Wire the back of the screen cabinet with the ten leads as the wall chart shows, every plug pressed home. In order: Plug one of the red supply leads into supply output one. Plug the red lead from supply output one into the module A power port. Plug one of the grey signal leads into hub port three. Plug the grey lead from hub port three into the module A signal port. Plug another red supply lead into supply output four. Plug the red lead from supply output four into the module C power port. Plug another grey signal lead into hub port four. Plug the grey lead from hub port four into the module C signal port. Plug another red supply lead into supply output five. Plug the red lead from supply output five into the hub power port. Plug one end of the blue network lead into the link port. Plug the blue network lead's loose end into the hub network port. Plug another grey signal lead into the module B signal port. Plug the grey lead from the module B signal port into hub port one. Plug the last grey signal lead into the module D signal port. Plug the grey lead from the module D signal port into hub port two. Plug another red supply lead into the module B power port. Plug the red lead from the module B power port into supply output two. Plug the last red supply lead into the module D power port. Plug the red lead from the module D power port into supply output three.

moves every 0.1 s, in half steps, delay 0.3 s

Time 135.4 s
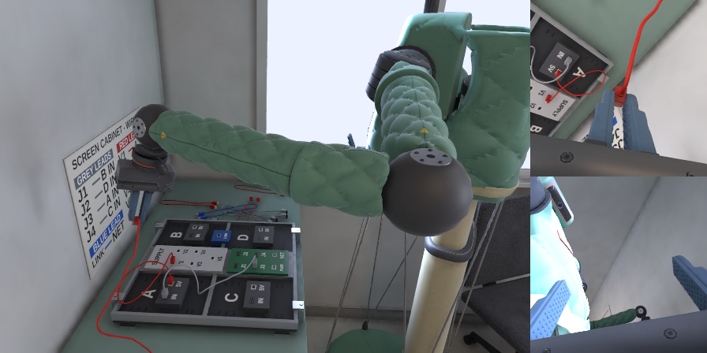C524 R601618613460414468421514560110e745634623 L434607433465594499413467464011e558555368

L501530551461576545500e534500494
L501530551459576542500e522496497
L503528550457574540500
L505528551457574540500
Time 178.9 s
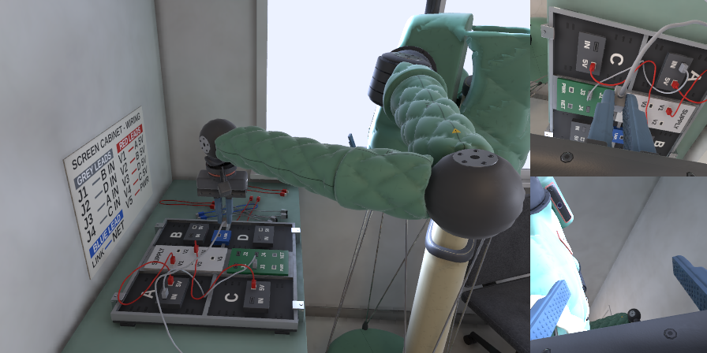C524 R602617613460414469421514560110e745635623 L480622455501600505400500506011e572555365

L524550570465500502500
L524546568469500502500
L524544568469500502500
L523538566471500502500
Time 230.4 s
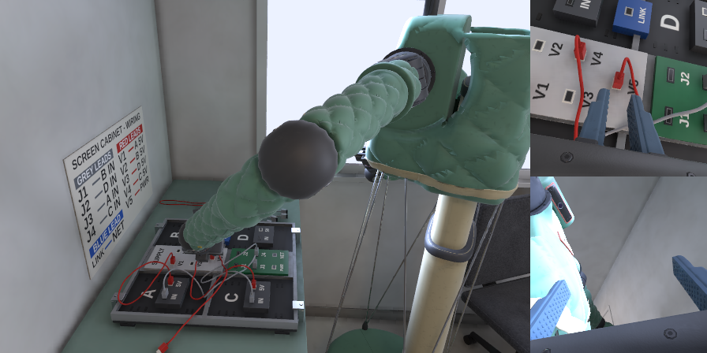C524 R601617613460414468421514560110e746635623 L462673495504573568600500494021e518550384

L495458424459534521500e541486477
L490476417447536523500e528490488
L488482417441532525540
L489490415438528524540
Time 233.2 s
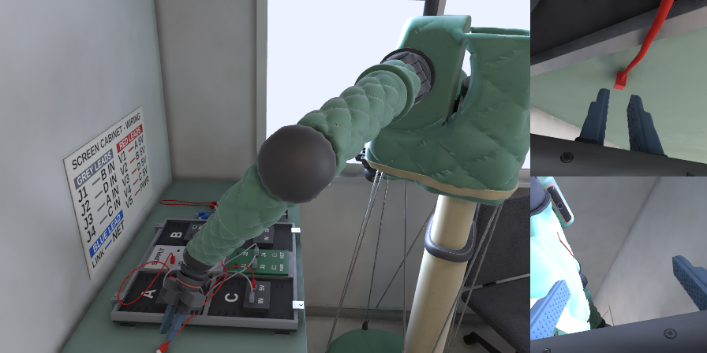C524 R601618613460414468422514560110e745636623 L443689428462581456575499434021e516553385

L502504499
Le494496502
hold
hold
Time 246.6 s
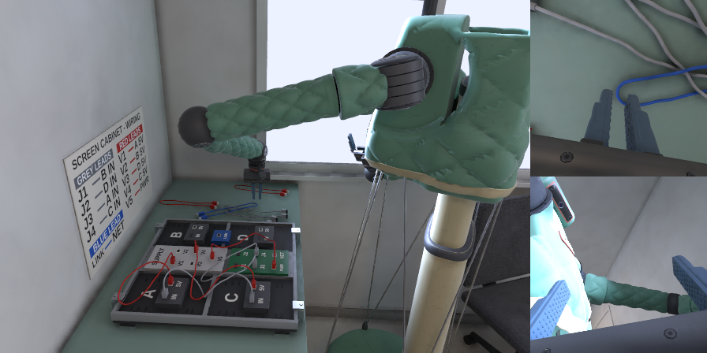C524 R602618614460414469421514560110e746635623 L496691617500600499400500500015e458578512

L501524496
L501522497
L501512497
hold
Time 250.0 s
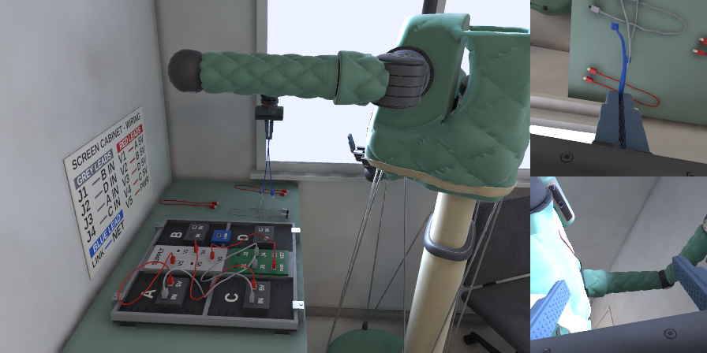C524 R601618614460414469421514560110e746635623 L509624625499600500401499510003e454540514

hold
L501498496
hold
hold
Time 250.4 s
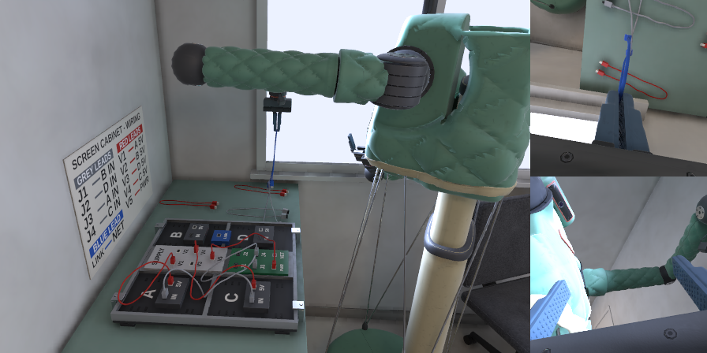C524 R602618614460414469421514560110e746634623 L516618628499600500401499510003e455537521

hold
hold
hold
hold
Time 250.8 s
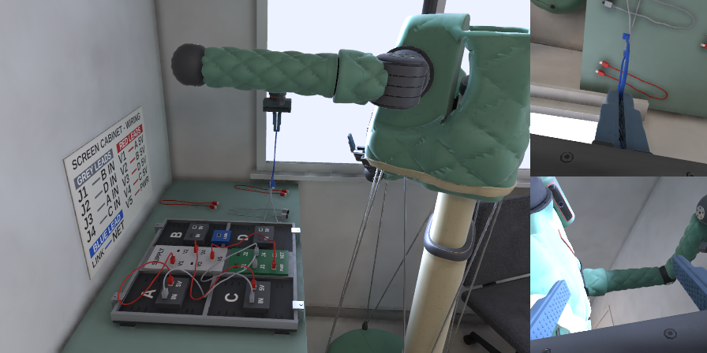C524 R601618614460414469421514560110e746635623 L516618628500600500401500510003e455537521

hold
hold
hold
hold
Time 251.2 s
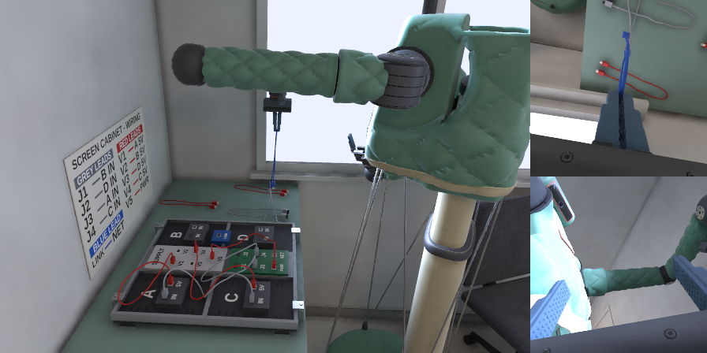C524 R602618614460414469421514560110e746634623 L516618628500600500401500510003e455537521

L508496480
L514496461
L518496443
L522496435
L524494430e494494453
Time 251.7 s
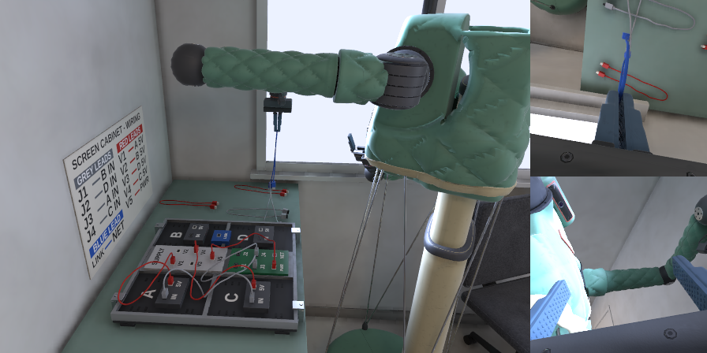C524 R601618614460414469421515560110e746634623 L517618626500600500401500510003e455537520

L522494431e498494458
L523496433e498498456
L522494435e496498453
L521496438
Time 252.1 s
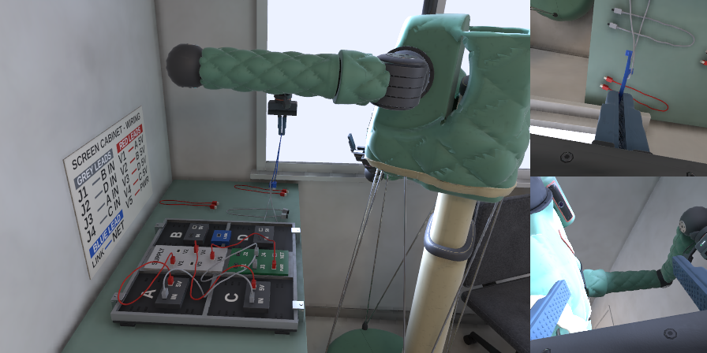C524 R602618614460414469421514560110e746635623 L521617613499600500401499510003e454536512

L518496447
L512498466
hold
hold
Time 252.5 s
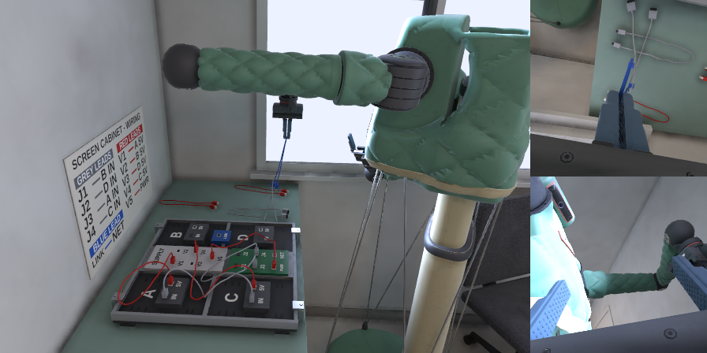C524 R602618614460414469421514560110e746635623 L525617601500600500401500510003e453536503

L502498499
hold
hold
hold
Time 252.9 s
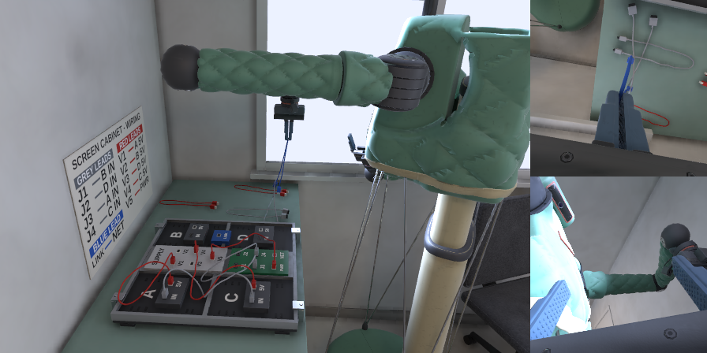C524 R601618614460414469421514560110e746635623 L526617598500600500401500510003e453536500

hold
hold
hold
hold
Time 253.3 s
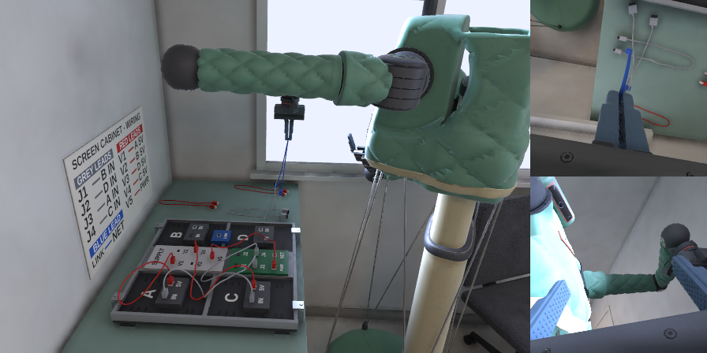C524 R602618614460414469421514560110e746635623 L526617598500600500401500510003e453536500

hold
hold
hold
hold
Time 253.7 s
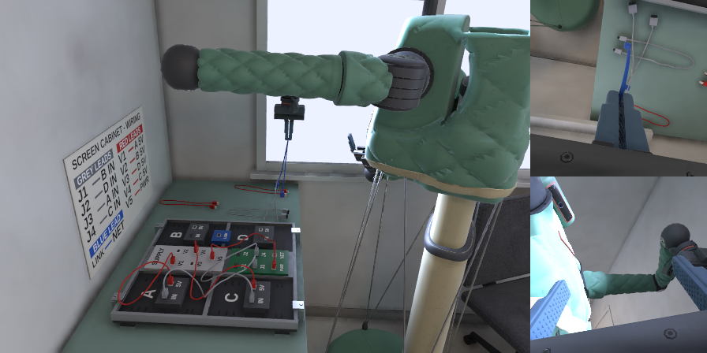C524 R602618614460414469421514560110e746635623 L526617598500600500401500510003e453536500

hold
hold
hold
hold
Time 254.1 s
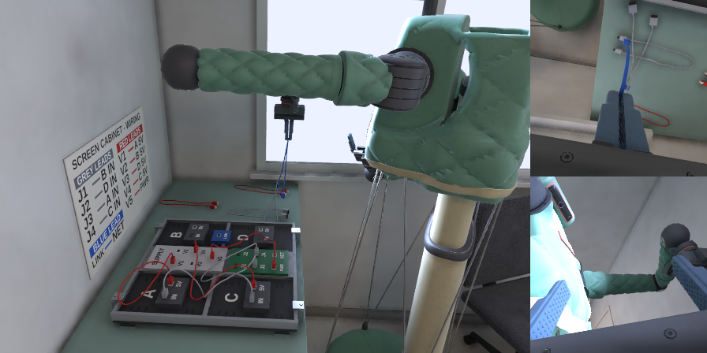C524 R602618614460414469421514560110e746635623 L526617598500600500401500510003e453536500

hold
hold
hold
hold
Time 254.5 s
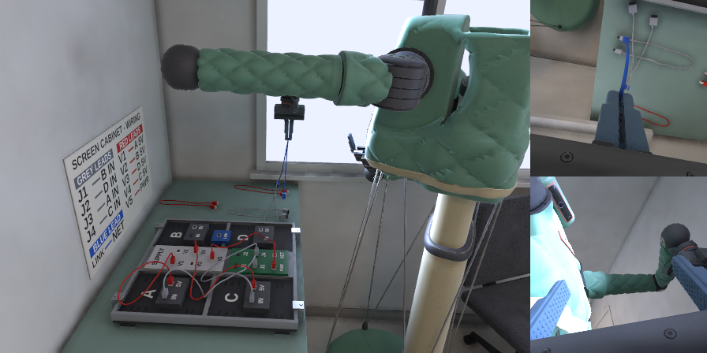C524 R602618614460414469421514560110e746635623 L526617598500600500401500510003e453536500

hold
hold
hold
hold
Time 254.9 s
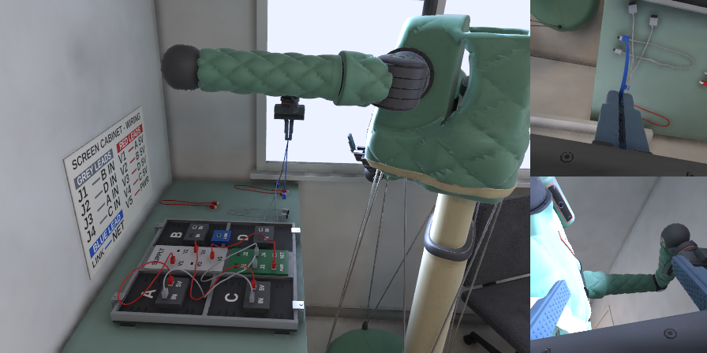C524 R602618614460414469421514560110e746635623 L526617598500600500401500510003e453536500

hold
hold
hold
L496506514500498500500
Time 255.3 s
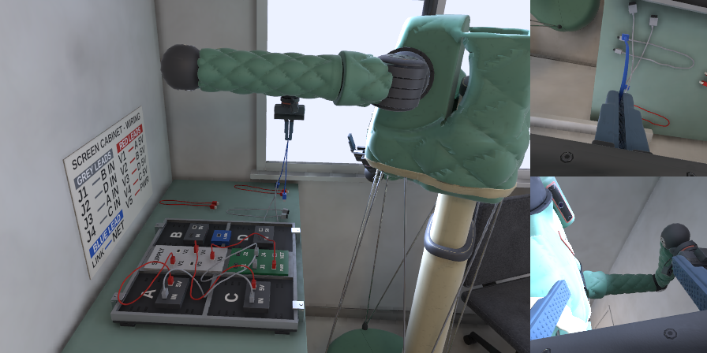C524 R602618614460414469421514560110e746635623 L526617598500600500401500510003e453536500

L490518531500494500500
L484528550500490500500
L479534560500488500500
L479538567500488500500
L477538567503488501500
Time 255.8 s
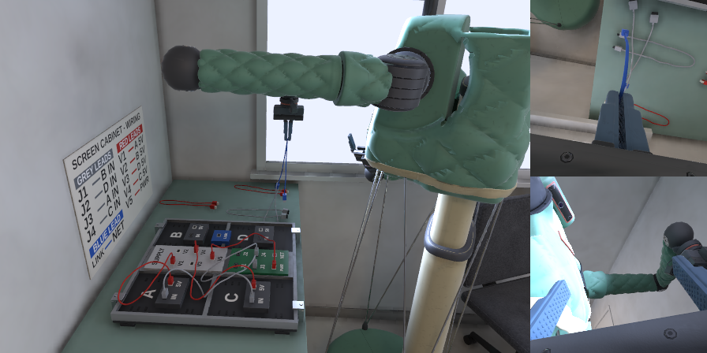C524 R602618614460414469421514560110e746635623 L526618600500600500400500509003e453537503

L474538560503488501500
L467540550503488501500e504522535
Re494506502 L458540538502488499500
L451540530500488500500
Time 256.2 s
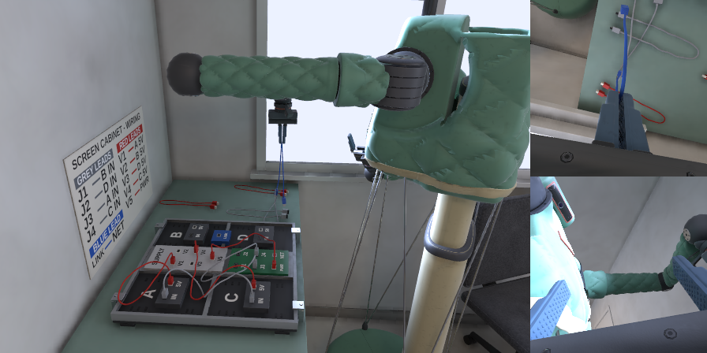C524 R601618614460414469421515560110e746635623 L520627615500600499400500500003e454543513

L447538523501490502500
L448544520501490502500
L445540519503488501500
L445540519502488499500
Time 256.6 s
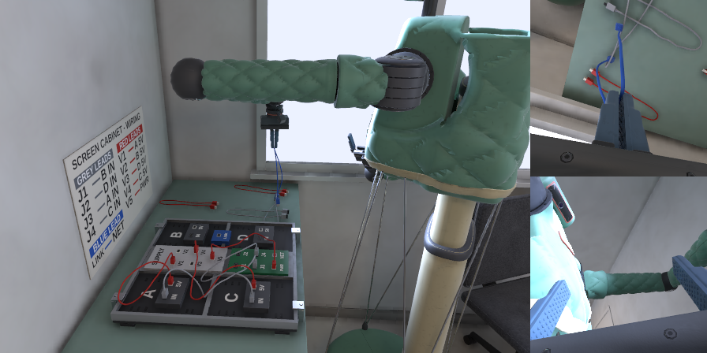C524 R602617614460414469421514560110e746635623 L512635625500600500400500491003e454546518

L443542518500490500500
L436544518500488500500
L426550519501486502500
L418554520501484502500
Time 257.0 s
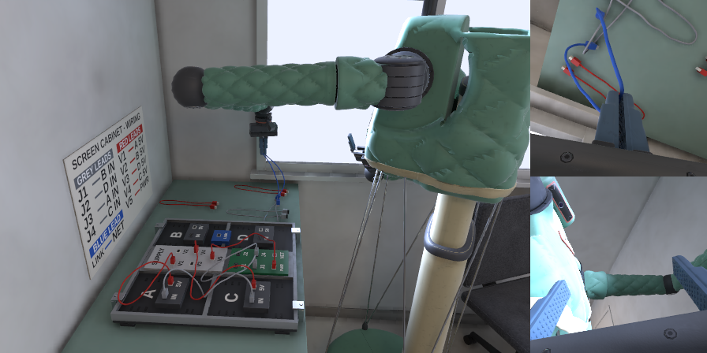C524 R601618614460414469421514560110e746635623 L501645629500600500401500484003e455553518

L412558520501484502500e506534511
L411558518503484501500e506534513
L409556519503484501500e508534516
L411560518500484500500e510540522
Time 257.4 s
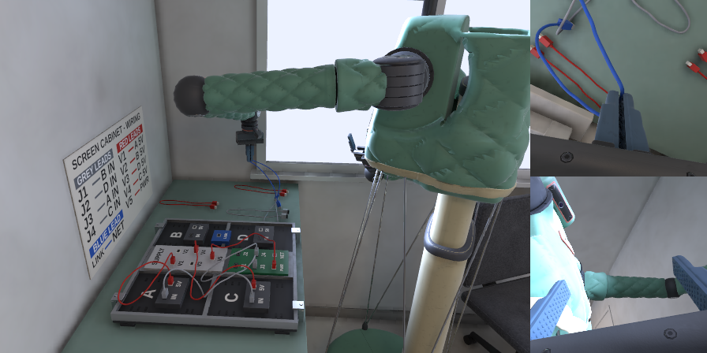C524 R602618614460414469421514560110e746635623 L486655634500600499403500474003e455559519

L412558520501484502500e512540528
L411558518501484502500e514544533
L411552518501484502500e516540533
L410552516503484501500e517542536
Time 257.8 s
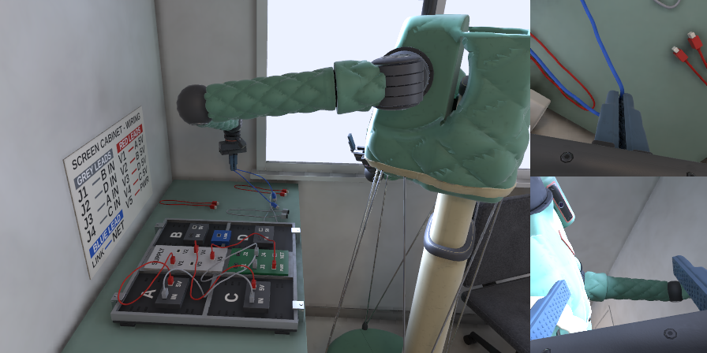C524 R601618614460414469421514560110e746635623 L467668638500600499407500463003e457566521

L410550514503484501500e518542540
L414544513501484502500
L414542513501484502500
L413540511501486502500
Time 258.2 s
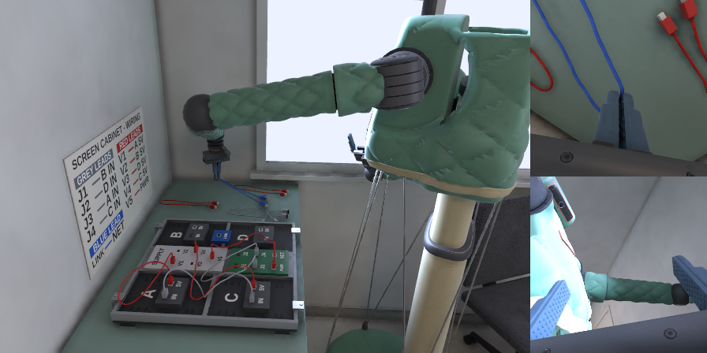C524 R602618614460414469421515560110e746635623 L448680642500600499412500453003e459574527

L419540509501486502500
L427534510501488502500
L447532506501490502500e530532557
L467528503501492502500
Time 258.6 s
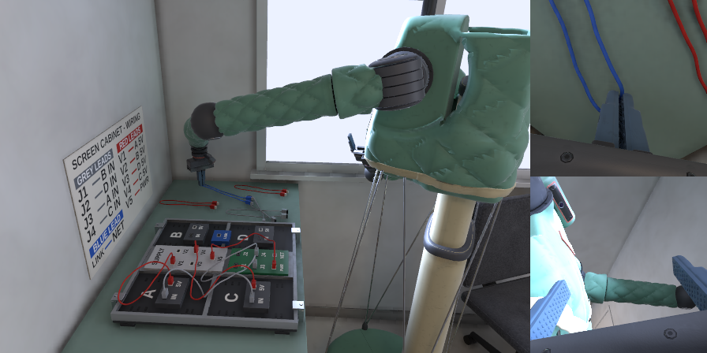C524 R602618614460414469421515560110e746635623 L430690645501600499418500443003e464582535

L487516500
hold
hold
hold
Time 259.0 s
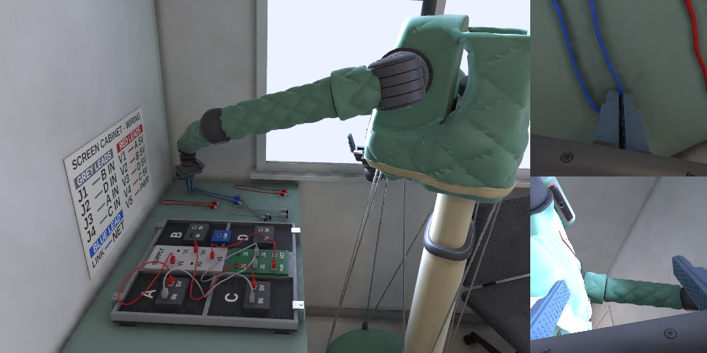C524 R601618614460414469421515560110e746635623 L418697647500600499422500437003e468587544

hold
L509478497
L521454495
L533426493
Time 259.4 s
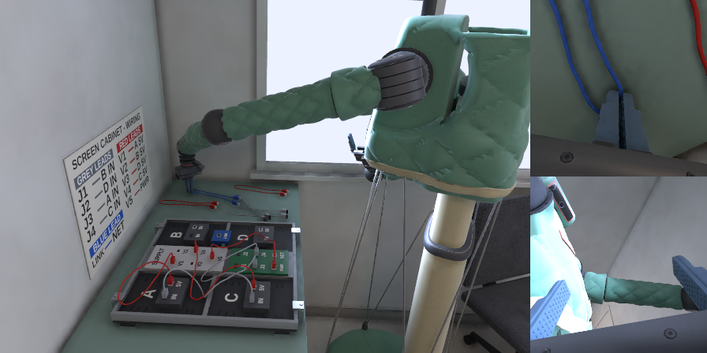C524 R602618614460414469421514560110e746635623 L418698647500600499422499437003e469588544

L547408490e472446463
L553394488e472436461
L559390486e474436461
L564392484e477442459
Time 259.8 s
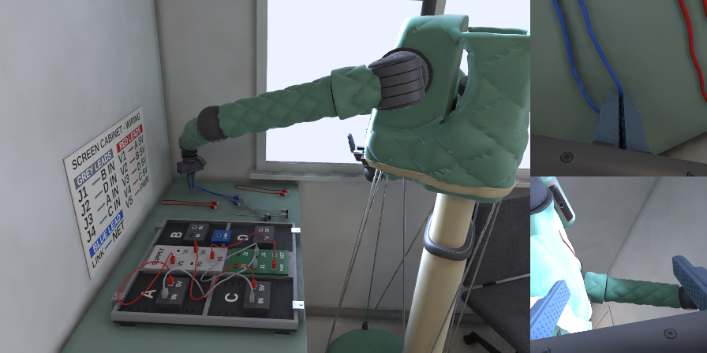C524 R601618614460414469421515560110e746635623 L422691647499600500422499437003e465583539

L568396483e481448464
L571402479e485450463
L576406476e486450467
L579410472e488450466
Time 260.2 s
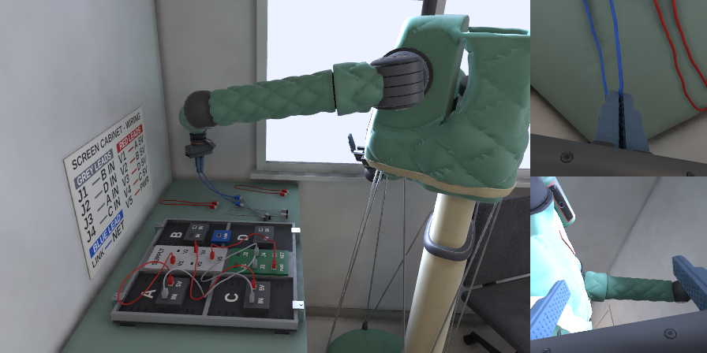C524 R602618614460414469421514560110e746635623 L433669644499600500422499437003e459569528

L581410472e491456467
L581410472e493456473
L581412472e494456477
L582422474e496462482
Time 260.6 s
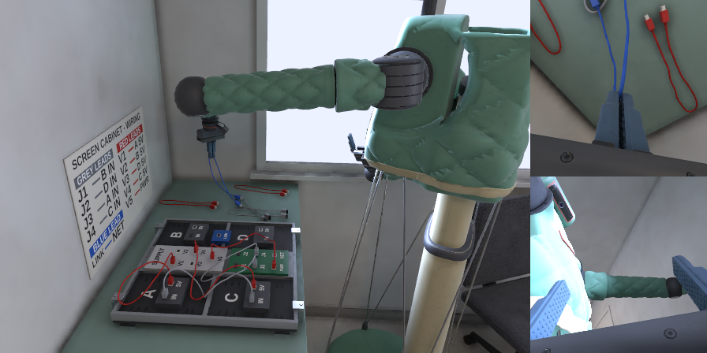C524 R602618614460414469421514560110e746635623 L448651640499600500422499437003e455557519

L583432476e498468488
L582448480e498474494
L581466484
L580478487
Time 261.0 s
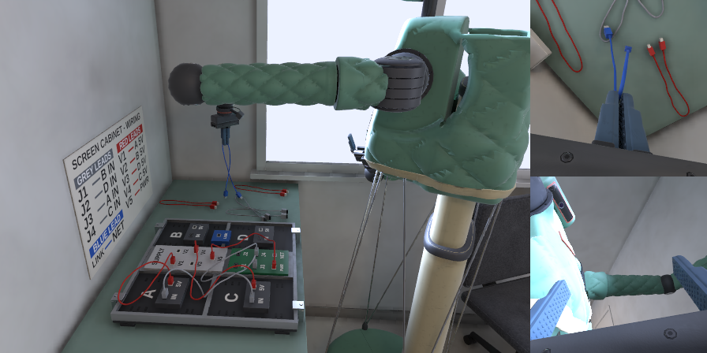C524 R602618614460414469421514560110e746636623 L464634635499600500422499437003e454548513

L578480488
L581486484
L579488485e501498516
L576496486e502498518
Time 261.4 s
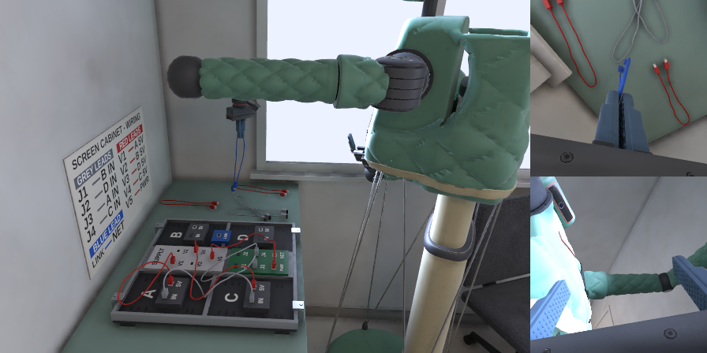C524 R602618614460414469421514560110e746636623 L481626632499600500422499437003e454543512

L566508490e501508521
L550528491e501520516
L530538496
L506550500
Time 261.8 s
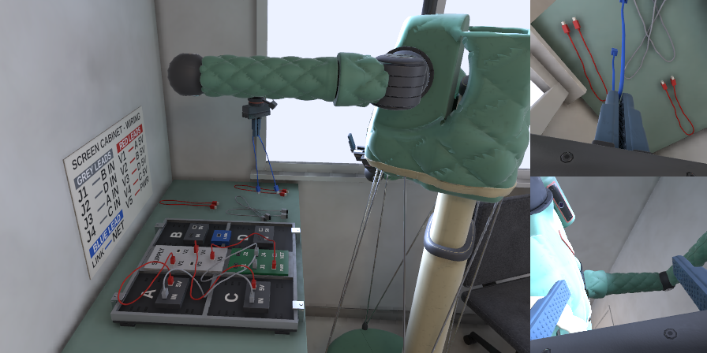C524 R602617614460414469421514560110e746635623 L497624630499600500422499437003e454542514

L485556505
L459556510502500499500
L441554514
L431552515e503530501
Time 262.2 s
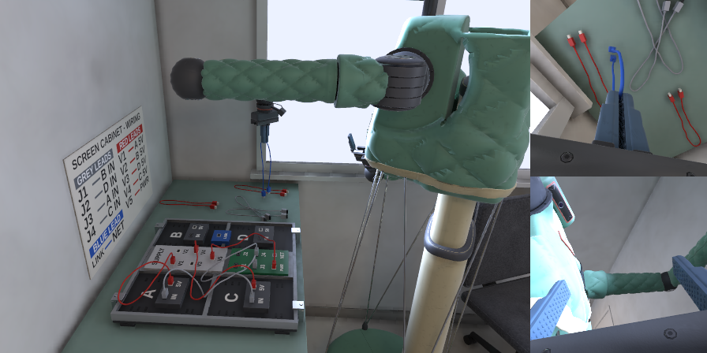C524 R602618614460414469421514560110e746635623 L503632629500600499422499437003e454547517

L432554517e503526509
L432558517
L432564517
L426568517
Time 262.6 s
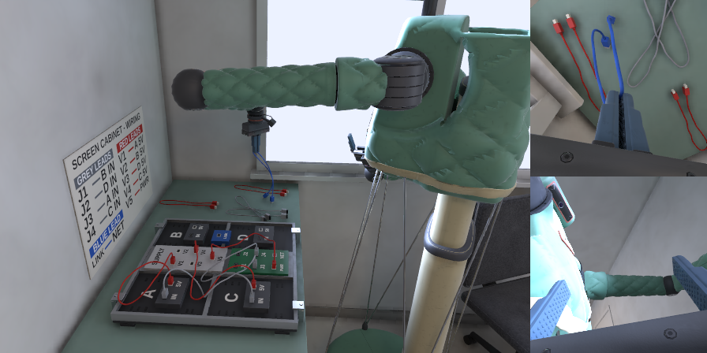C524 R601618614460414469421514560110e746635623 L494643632500600500422500437003e455554517

L426576517
L426578517e511544526
L426580519e514544533
L426578519
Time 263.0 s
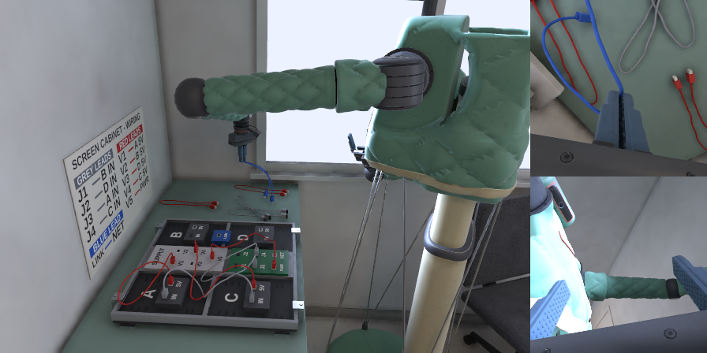C524 R602618614460414469421515560110e746635623 L480655636500600499422500437003e456561520

L429580516
L435572514
L443566512
L448564510e520544540
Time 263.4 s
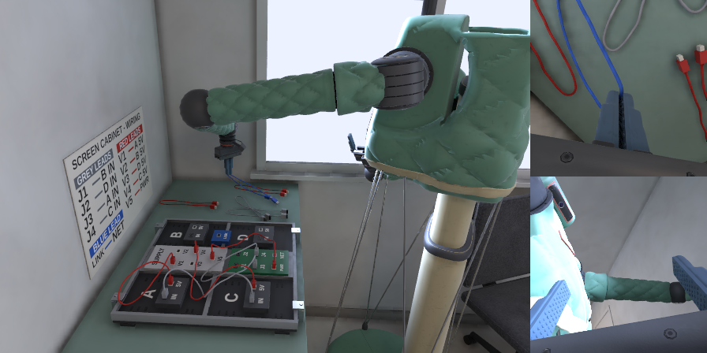C524 R602618614460414469421515560110e746635623 L462674641501600499422500437003e458570525

L454558508
L464548506
L478540503
L489520500
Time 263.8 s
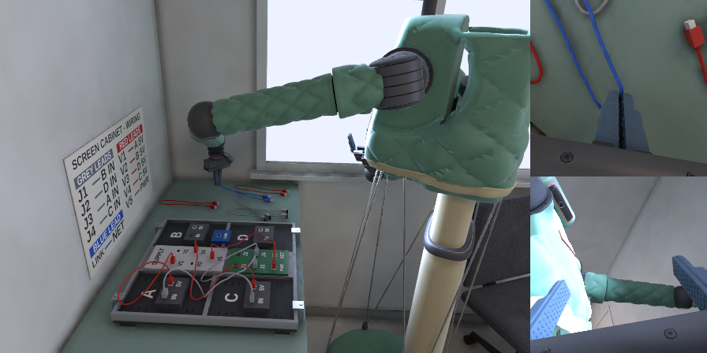C524 R602618614460414469421515560110e746635623 L450689644501600499422500437003e462579530

hold
hold
hold
hold
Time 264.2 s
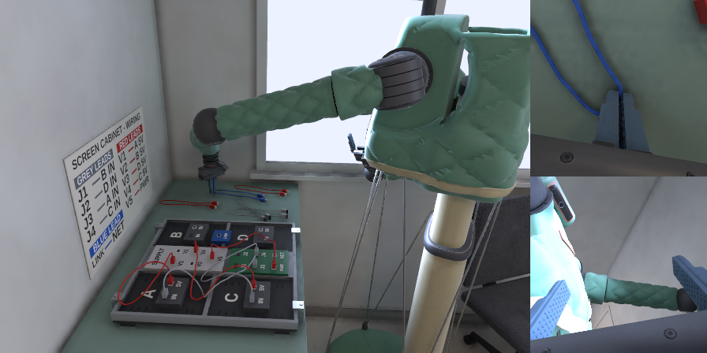C524 R602618614460414469421515560110e746635623 L444698645500600500422500437003e464585534

hold
L501498497500500500512
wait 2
L501496497
hold
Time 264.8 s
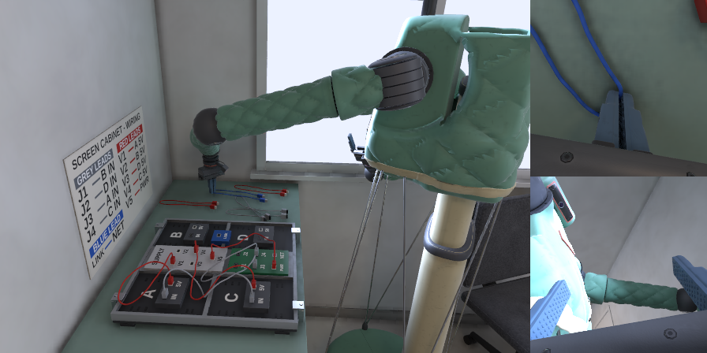C524 R602618614460414469421514560110e746635623 L444698645500600500422500437003e464585534

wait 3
L501476497
L501452497
L499432498e488464496
L503426497e487460494
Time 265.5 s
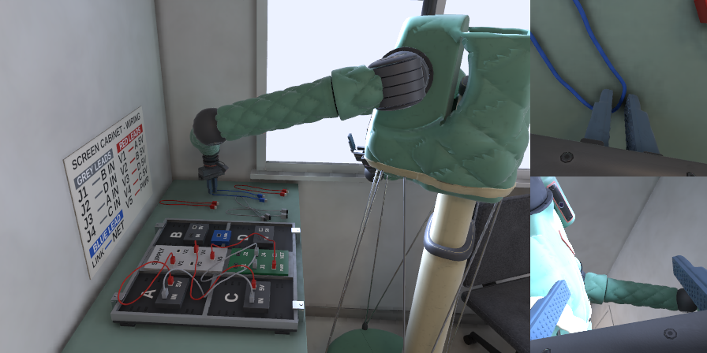C524 R602618614460414469421514560110e746635623 L444698645500600500422500437015e464585534

L501408497e485452493
L503396497499496498500e485450488
L508404499499478496500e489458493
L516424499496458495500e494472496
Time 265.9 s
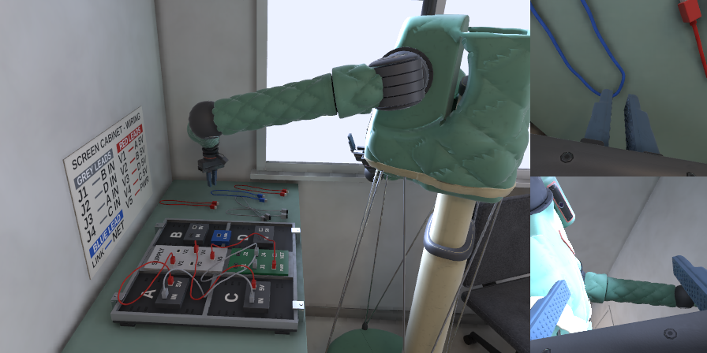C524 R602618614460414469421514560110e746635623 L444687645500600500422500437015e461578531

L527450497495440493500e498486505
L529462498495430493500e499494504
L530468500493428492500e502498506
L530468500493426492500e501500510
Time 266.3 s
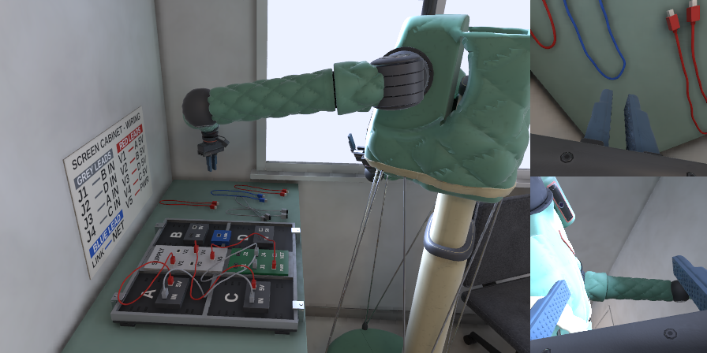C524 R602618614460414469421514560110e746635623 L445670645501600500429500430015e458568528

L530468500491428493500e502498512
L531468498489426493500e501496510
L534468499487426494500e502496512
L534470499487426494500e502498512
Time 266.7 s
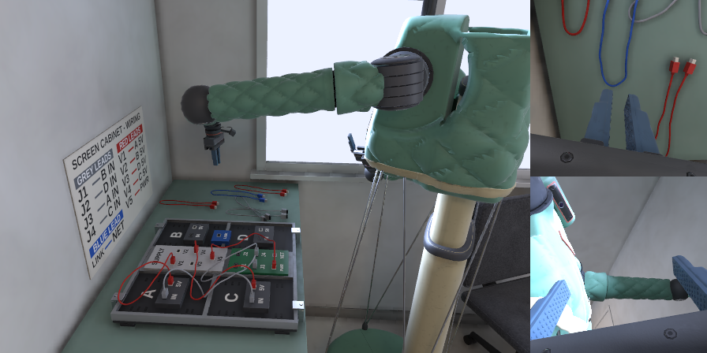C524 R602618614460414469421514560110e746635623 L452662646508600497476499403015e458566528

L534472499485428495500e503496514
L534474499483430495540e503492514
L538478499481430494540e504496518
L540480499481428494540e503498516
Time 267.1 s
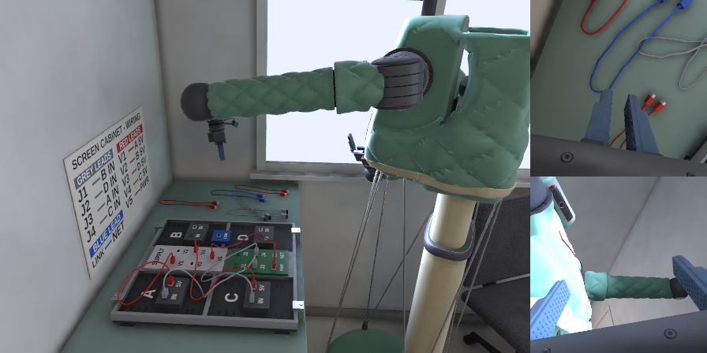C524 R602618614460414469421514560110e746635623 L458656646514599495528491405015e458564528

L540490499477428495540
L542498498475430496536
L542506498473432497500e509510531
L537508498472432497500e509508526
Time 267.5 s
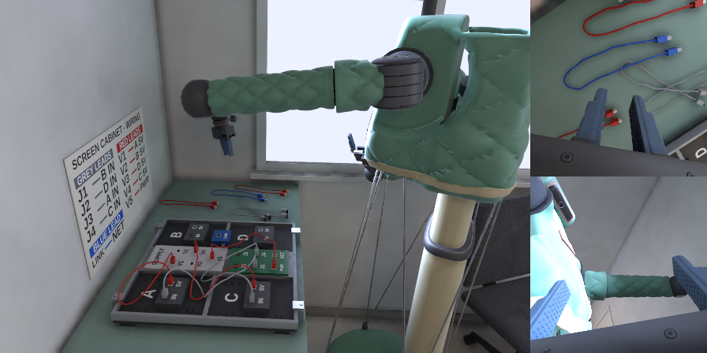C524 R602618614460414469421514560110e746635623 L465652646521597491570478432036e458562530

L535510498470432500500e510512528
L535514498470432500500e510514528
L535518498466432499500e512512534
L533518497466434499500
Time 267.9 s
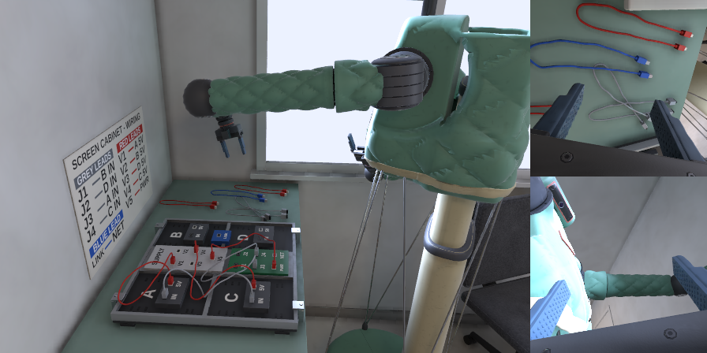C524 R602618614460414469421514560110e746635623 L473653647528595486591469472072e459563534

L534518499465436502500
L531518498463438504500
L533520497461436505500e514514533
L533522497460438506500e515508537
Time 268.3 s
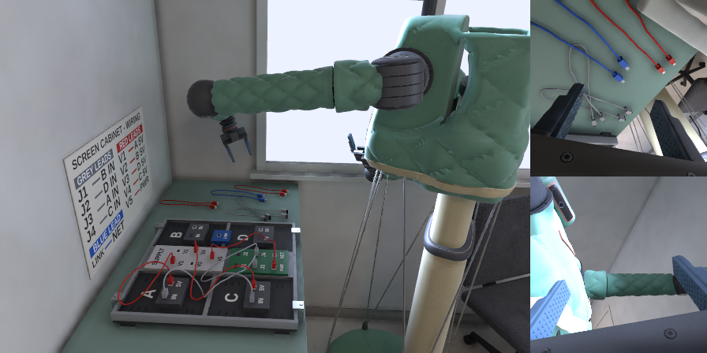C524 R602618614460414469421514560110e746635623 L480657647538590480590469531072e461565538

L527520497463444504500
L523524498467452503500
L516534497480470503500
L507538495
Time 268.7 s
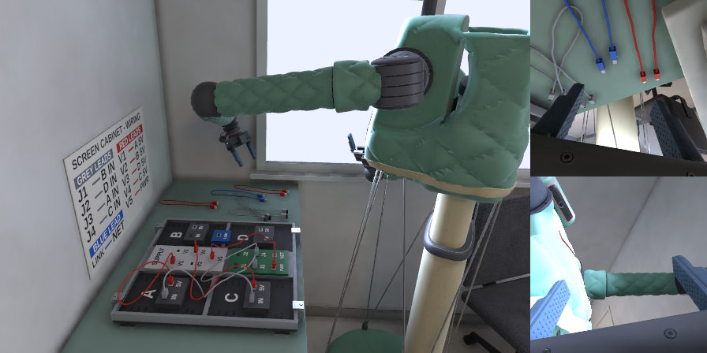C524 R602618614460414469421514560110e746635623 L487662647545585474567487573072e463566544

L502526495
hold
hold
hold
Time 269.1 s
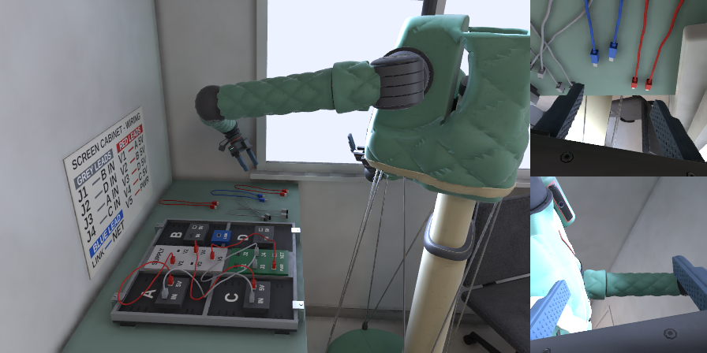C524 R602618614460414469421514560110e746635623 L490668647550582472548501588072e465571547

L507516489498500494460
L516536480496498489460
L525562468493498486460e517556505
L529572462492496482460e520562504
